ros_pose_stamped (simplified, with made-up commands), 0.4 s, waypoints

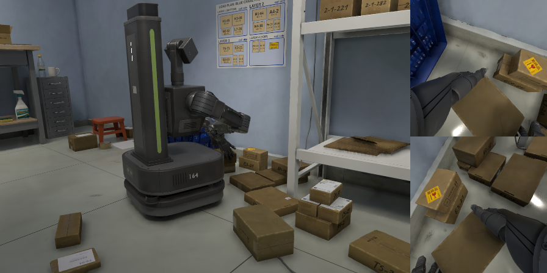R 469 194 147, 44 63 -63, 14 -75 -65, 23, tips 57 74 73, 26 106 94, 5 114 99, -17 106 95, -38 90 82. L 483 246 147, 9 -77 -64, -49 -59 64, 24, tips 58 -74 73, 26 -106 94, 5 -114 99, -18 -107 95, -38 -90 82. Base. Camera -616 -1360 673, 50 84 -22, 85 -52 -3
right_pose: {position: {x: 0.4688, y: 0.1939, z: 0.1470}, orientation: {x: -0.904, y: 0.014, z: -0.239, w: 0.354}}
right_gripper: {position: 0.0234}
right_thumb: {thumb_x: 0.0575, thumb_y: 0.0741, thumb_z: 0.0728}
right_index: {index_x: 0.0264, index_y: 0.1060, index_z: 0.0943}
right_middle: {middle_x: 0.0048, middle_y: 0.1141, middle_z: 0.0990}
right_ring: {ring_x: -0.0168, ring_y: 0.1065, ring_z: 0.0948}
right_little: {little_x: -0.0376, little_y: 0.0896, little_z: 0.0822}
left_pose: {position: {x: 0.4832, y: 0.2465, z: 0.1465}, orientation: {x: 0.880, y: -0.209, z: 0.146, w: 0.400}}
left_gripper: {position: 0.0241}
left_thumb: {thumb_x: 0.0578, thumb_y: -0.0737, thumb_z: 0.0729}
left_index: {index_x: 0.0262, index_y: -0.1065, index_z: 0.0940}
left_middle: {middle_x: 0.0047, middle_y: -0.1142, middle_z: 0.0988}
left_ring: {ring_x: -0.0175, ring_y: -0.1070, ring_z: 0.0947}
left_little: {little_x: -0.0379, little_y: -0.0905, little_z: 0.0820}
base: {forward: 0.0000, left: 0.0000, turn_left: 0.000}

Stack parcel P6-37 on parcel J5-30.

right_pose: {position: {x: 0.4688, y: 0.1926, z: 0.1484}, orientation: {x: -0.901, y: 0.014, z: -0.240, w: 0.361}}
right_gripper: {position: 0.0262}
right_thumb: {thumb_x: 0.0575, thumb_y: 0.0740, thumb_z: 0.0729}
right_index: {index_x: 0.0274, index_y: 0.1088, index_z: 0.0920}
right_middle: {middle_x: 0.0048, middle_y: 0.1189, middle_z: 0.0950}
right_ring: {ring_x: -0.0180, ring_y: 0.1123, ring_z: 0.0907}
right_little: {little_x: -0.0383, little_y: 0.0922, little_z: 0.0810}
left_pose: {position: {x: 0.4840, y: 0.2502, z: 0.1483}, orientation: {x: 0.877, y: -0.206, z: 0.144, w: 0.409}}
left_gripper: {position: 0.0268}
left_thumb: {thumb_x: 0.0575, thumb_y: -0.0742, thumb_z: 0.0725}
left_index: {index_x: 0.0276, index_y: -0.1083, index_z: 0.0924}
left_middle: {middle_x: 0.0047, middle_y: -0.1194, middle_z: 0.0946}
left_ring: {ring_x: -0.0178, ring_y: -0.1133, ring_z: 0.0904}
left_little: {little_x: -0.0398, little_y: -0.0943, little_z: 0.0789}
base: {forward: 0.0000, left: 0.0002, turn_left: 0.000}
